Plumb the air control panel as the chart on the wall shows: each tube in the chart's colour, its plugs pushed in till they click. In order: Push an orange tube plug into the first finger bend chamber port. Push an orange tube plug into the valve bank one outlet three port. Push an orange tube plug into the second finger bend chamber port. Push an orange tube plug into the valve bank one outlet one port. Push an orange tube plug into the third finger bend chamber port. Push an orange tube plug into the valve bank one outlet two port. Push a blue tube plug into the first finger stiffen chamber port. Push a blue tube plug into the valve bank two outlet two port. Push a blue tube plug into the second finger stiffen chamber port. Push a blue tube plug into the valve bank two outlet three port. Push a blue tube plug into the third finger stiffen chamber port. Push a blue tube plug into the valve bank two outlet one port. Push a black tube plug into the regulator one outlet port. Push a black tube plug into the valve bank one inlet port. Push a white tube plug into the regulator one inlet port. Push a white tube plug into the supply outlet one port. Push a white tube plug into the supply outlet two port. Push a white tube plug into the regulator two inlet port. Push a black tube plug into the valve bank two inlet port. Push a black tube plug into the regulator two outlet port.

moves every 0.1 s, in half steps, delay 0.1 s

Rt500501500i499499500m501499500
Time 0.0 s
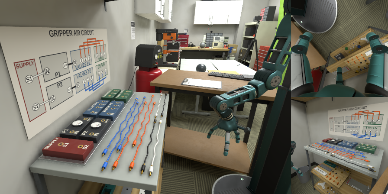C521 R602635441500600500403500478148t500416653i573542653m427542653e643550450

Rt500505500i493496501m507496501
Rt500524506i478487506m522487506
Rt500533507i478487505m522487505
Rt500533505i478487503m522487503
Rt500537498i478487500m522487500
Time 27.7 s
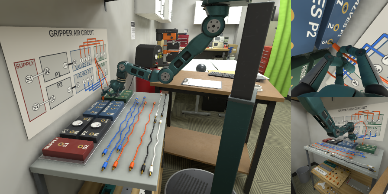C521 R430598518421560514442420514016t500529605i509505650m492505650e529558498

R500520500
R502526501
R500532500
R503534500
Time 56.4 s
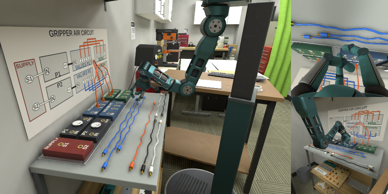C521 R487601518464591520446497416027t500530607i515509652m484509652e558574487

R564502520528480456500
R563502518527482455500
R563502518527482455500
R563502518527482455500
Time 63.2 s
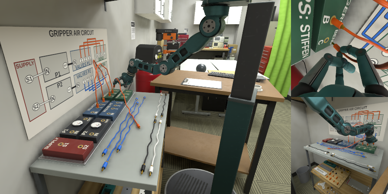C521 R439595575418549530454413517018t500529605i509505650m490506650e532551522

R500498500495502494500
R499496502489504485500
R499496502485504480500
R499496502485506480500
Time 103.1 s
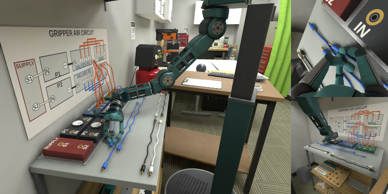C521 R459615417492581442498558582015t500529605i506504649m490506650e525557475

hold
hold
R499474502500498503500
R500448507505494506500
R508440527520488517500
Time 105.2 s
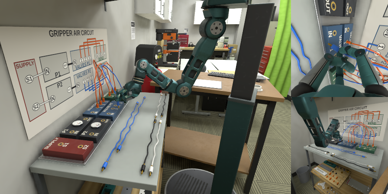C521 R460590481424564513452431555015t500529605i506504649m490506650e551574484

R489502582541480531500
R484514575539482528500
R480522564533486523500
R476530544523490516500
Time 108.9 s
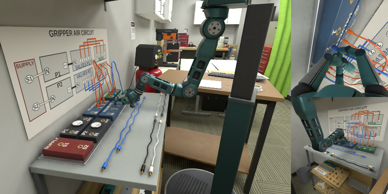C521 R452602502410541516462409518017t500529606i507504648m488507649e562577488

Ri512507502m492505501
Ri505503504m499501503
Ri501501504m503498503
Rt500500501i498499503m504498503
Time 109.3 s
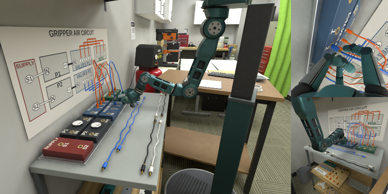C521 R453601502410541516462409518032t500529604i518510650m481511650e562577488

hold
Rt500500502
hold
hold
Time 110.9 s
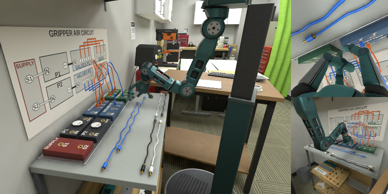C521 R475602519435575514429448452027t500529607i516509652m485509652e559576490

R528500544532476464500
R527496541532476461500
R526496540530476460500
R526498540530478460500
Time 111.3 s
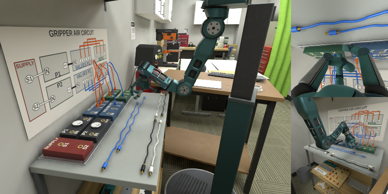C521 R481602529454586522430480431027t500529607i516509652m485509652e555575491

R526498540530478460500
R526498540530478460500
R526498540532478461500
R527498541532478461500
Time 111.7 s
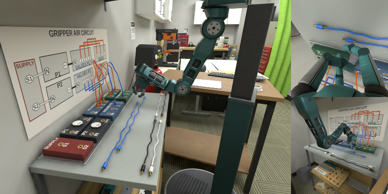C521 R488601539477590538445520419027t500529607i516509652m485509652e553574491

R529498539530478460500
R527500538529480462500
R524506536527482465500
R519514533523484470500
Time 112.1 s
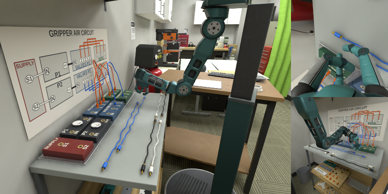C521 R493601547493585552464547419027t500529607i516509652m485509652e554575491

R514524525517488480500
R510530517511494488500
R505522511
hold
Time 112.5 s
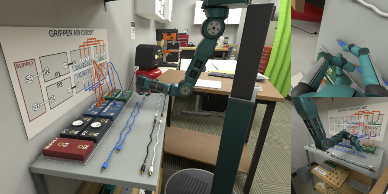C521 R496606552501579561477559423027t500529607i516509652m485509652e557576490

hold
hold
R501514506496494502500
R502528511492492501500
R502532511
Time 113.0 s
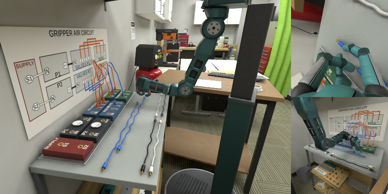C521 R496608553498580560479558421027t500529606i516509652m485509652e558576491

R499528509497498500500
R498524503
R497520500
R498512499
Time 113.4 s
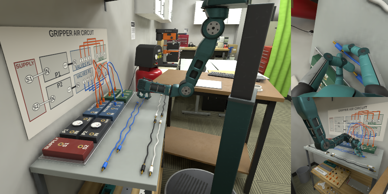C521 R496614554498582558480556420027t500529607i516509652m485509652e558576491

Ri500500501
hold
Ri503502503
Ri501501502m510494499
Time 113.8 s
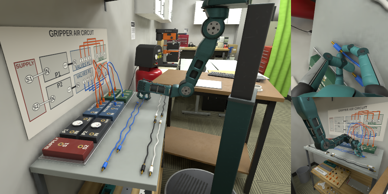C521 R496614554497582558480556420025t500529607i514508652m485509652e558576491

Ri492495500m518490490
Ri481489488m518489488
Rm515492489
Rm517490486
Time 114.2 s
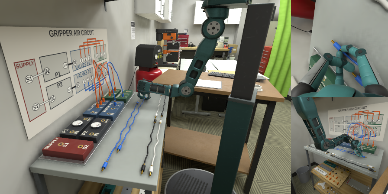C521 R496614554497582558480556420016t500529607i511506653m493504649e558576491

Ri487493491
Rt500500499
Rt500500498
Rm518489486
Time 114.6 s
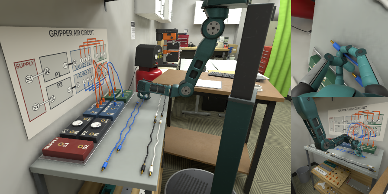C521 R496615554497582558480556420015t500529605i510506650m493504649e558576491

Rm518489486
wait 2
R500474503498500503500
R500450507491500509500
R502444514481502521500
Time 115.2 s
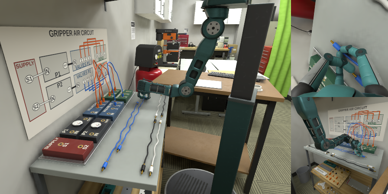C521 R496613554497582557479555419015t500529605i510506650m493504649e558576491

R506452519472504534500
R507464522467504540500
R503474519467504540500
R501480520467506540500
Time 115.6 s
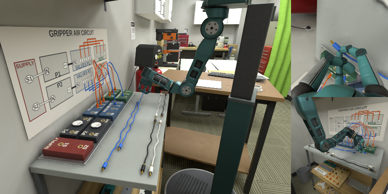C521 R496603558476589539467530411015t500529605i510506650m493504649e562577495

R498482520467508540500
R496482519465512539500
R495482518464514538500
R490482518464516538500
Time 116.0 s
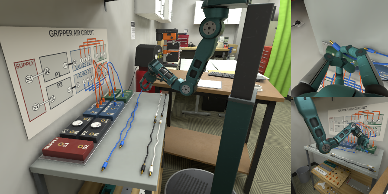C521 R495599561455587521457501409015t500529605i510505650m493504649e563577498

R487484515465516536500
R484486513464518534500
R482488512464522534500
R478488511464524531500
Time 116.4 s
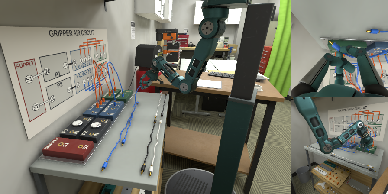C521 R491595564433574505451461422015t500529605i509505650m493504649e563575505

R475490512464524531500
R470492511463526528500
R467496506462528527500
R462494502463530525500
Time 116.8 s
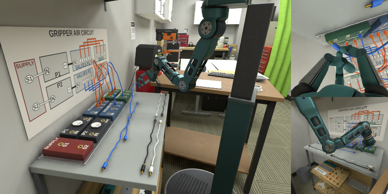C521 R485593566419559502450433446015t500529605i509505650m493504649e562574510

R457494495462532522500
R449494479463532521500
R443494470465532519500
R439500462469530517500
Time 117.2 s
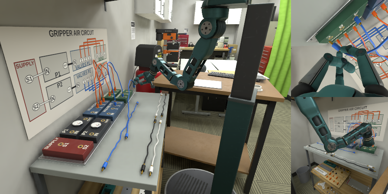C521 R477591564412547506453416474015t500529605i509505650m493504649e560573510

R439508462474528513500
R451520473483518507500
R466522486492508504500
R483516496
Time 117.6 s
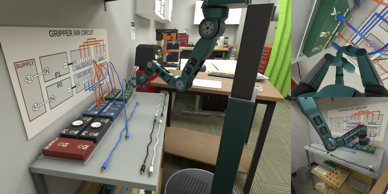C521 R464593558410541515459409499015t500529605i509505650m493504649e557573507

R496506499
hold
hold
hold
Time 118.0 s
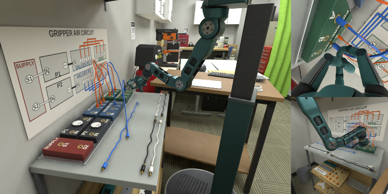C521 R462595557410540516459409500015t500529605i509505650m493504649e556573507

R500508500496502502500
R500514503494502505500
R502516501
R502512501
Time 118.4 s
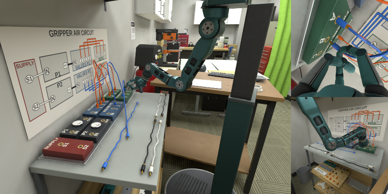C521 R462597557409539515461408503015t500529605i509505650m493504649e557573507

R501514498
R500518500
R500522500
R501526498
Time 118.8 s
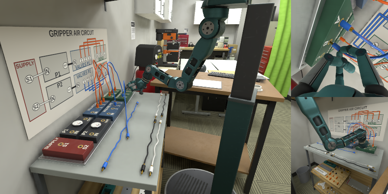C521 R462600557409538515462407503015t500529605i509505650m493504649e557573507

R501532498
R501534498
R501536498
R502540497
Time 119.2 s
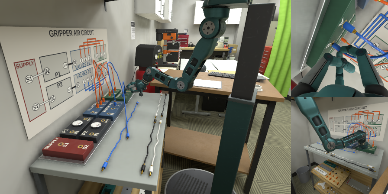C521 R462602557408536516464407502016t500529605i510506650m493504649e558574506

hold
R500528497
R500510497
R500492497
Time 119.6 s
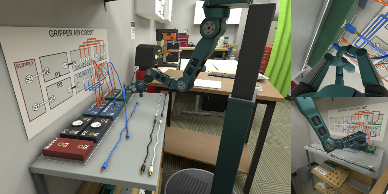C521 R462603557408535516465406502016t500529605i510506650m493504649e558574506

R498490499
hold
hold
hold
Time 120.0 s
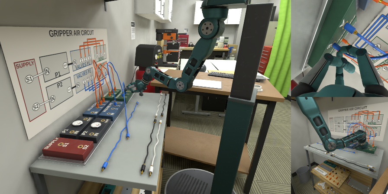C521 R462602557409539515461408503015t500529605i510506650m494504649e558574506

R500494500t500500502i509505499m490506500
Rm491505499
Ri509505499m491505499
Rt500500499i507504502m491505503
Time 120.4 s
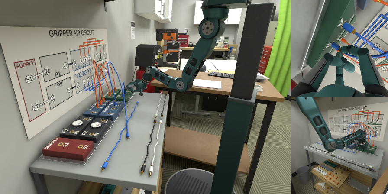C521 R462601557409538515462408503024t500529606i515509648m488507648e558573506

Rt500500498i501500503m497502504
Ri498499504m499500504
Rm502499502
Rt500500501
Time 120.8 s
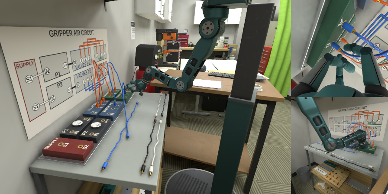C521 R462601557409538515462408503030t500529605i518510652m483510652e558573506

Ri498499500
Rt500500502
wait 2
R525496493496502499500
R551492482491506499500
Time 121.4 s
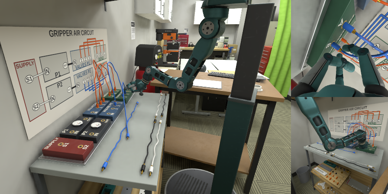C521 R462601557409538515462408503027t500529607i515509652m484509652e558573506

R573498458477512494500
R579506433464518489500
R565512411456522486500
R546512396454526485500
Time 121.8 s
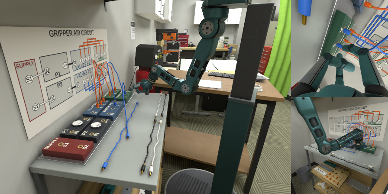C521 R476601549412545517459411520027t500529607i515509652m484509652e566577500

R527508385453528484500
R518504376454528482500
R513500373454528482500
R511498373455526481500
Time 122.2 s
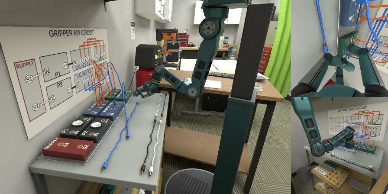C521 R484603526422560516457429556027t500529607i515509652m484509652e573579492

R507496378454524478500
R505496384454524478500
R502496389454522475500
R498498391453520472500
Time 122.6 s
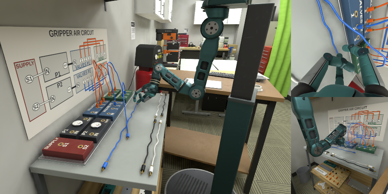C521 R486603500434575509462457582027t500529607i515509652m484509652e574579489

R496498394455520471500
R493498395455518471500
R489500397454516468500
R483500398455514466500
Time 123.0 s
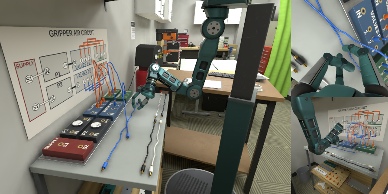C521 R486603475454588489472497596027t500529607i515509652m484509652e566578488

R478500402456514465500
R473500406456512465500
R469498412458510463500
R464496419459508461500
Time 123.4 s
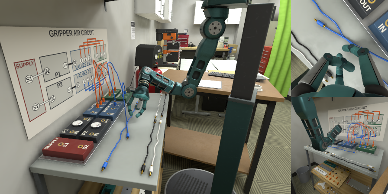C521 R483603454475591466485531594027t500529607i515509652m484509652e555576487

R464498429462506464500
R469504439469506468500
R479516453479504478500
R487524469486502488500
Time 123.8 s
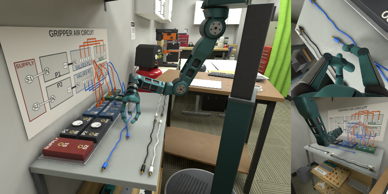C521 R477603440496583445500555584027t500529607i515509652m484509652e544571485

R496518485493502495500
hold
hold
hold
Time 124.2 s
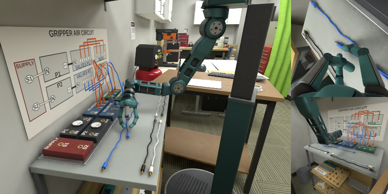C521 R476606437498581442503558581027t500529607i515509652m484509652e543571485

R502506497500498507500
R505514496499496516500
R506516495499496519500
R506518495500498517500
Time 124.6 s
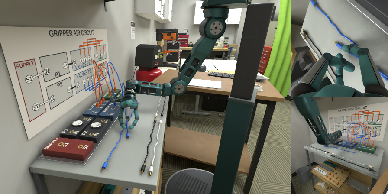C521 R476608436495581442498558581027t500529607i515509652m484509652e545571485

R505522493501498513500
R502526494
R498524496
R496520499
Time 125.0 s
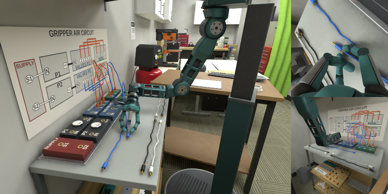C521 R477613435488580441492558581027t500529607i515509652m484509652e548573485

hold
Rm500500501
Rm498501502
Rm496502503
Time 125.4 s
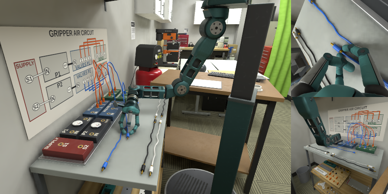C521 R477614435488580441492558581025t500529607i515509652m486508652e548572485

Ri490494499m498501503
Ri482490490m508495500
Ri482489489m519489489
Ri486492490m517490488
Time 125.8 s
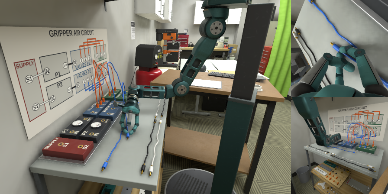C521 R477614435488580441492558581017t500529607i506504650m488507653e548573485

Ri482490487
Ri482489486m513493491
Rt500500499m512493492
Rt500500498
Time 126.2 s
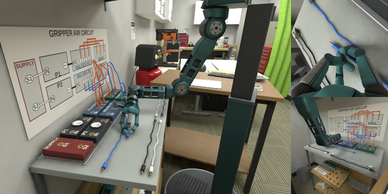C521 R476615435488580442492558581015t500529606i507504650m491505650e548573485

hold
Ri482489485m511494492
hold
hold
R498476503502498501500
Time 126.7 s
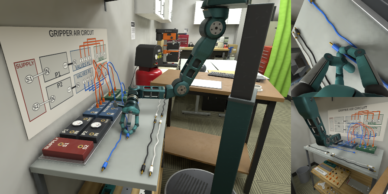C521 R476615435488580442492558581015t500529605i506504649m490506650e548573485

R495452511505496506500
R491446530515492520500
R492456550527486531500
R492468560532482537500
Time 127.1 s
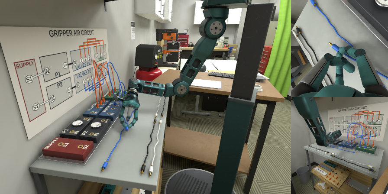C521 R475605441481584449480547586015t500529605i506504649m490506650e548573485

R492480563532480537500
R491486565534478536500
R491486565534478536500
R493486566534480536500
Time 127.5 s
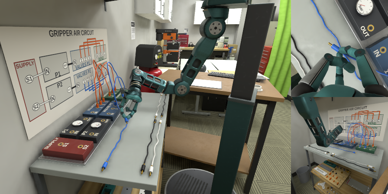C521 R473602453466587464460521589015t500529605i506504649m490506650e549573487

R493486566534480536500
R493488566535480537500
R494490564535480537500
R494492564534480536500
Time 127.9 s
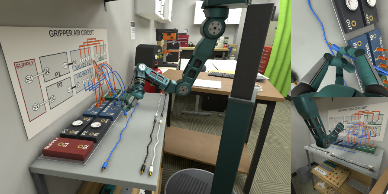C521 R470599469444580480445482581015t500529605i506504649m490506650e553575489

R493492566534480536500
R493490566535478534500
R493490569536476532500
R492486570537476531500
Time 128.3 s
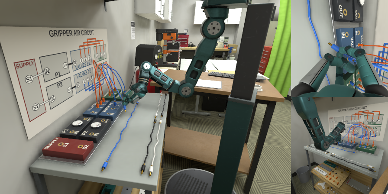C521 R469597482430570487442454567015t500529605i506504649m490506650e557576490

R493486573537474531500
R489484575537474528500
R483482576538472526500
R477482574538472526500
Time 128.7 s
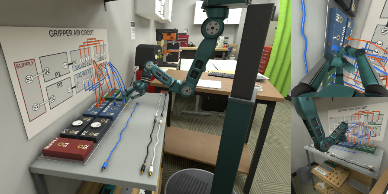C521 R466593498418556489444427539015t500529605i506504649m490505650e560577492

R471486573538472526500
R464498565536476522500
R462508554531480519500
R464518534521486512500
